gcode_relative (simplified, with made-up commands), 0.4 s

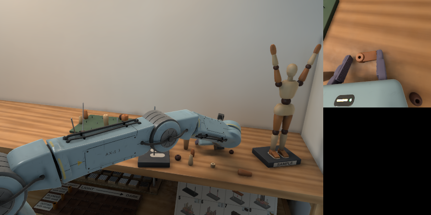R 755 -406 15, 76 30 -58, 37 -93 0, 61. Camera -297 -430 541, 91 22 -34, 24 -97 2

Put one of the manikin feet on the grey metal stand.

G91 G1 X-0.2 Y0.4 Z-0.1 A0.0 B0.0 C0.0 S43.9
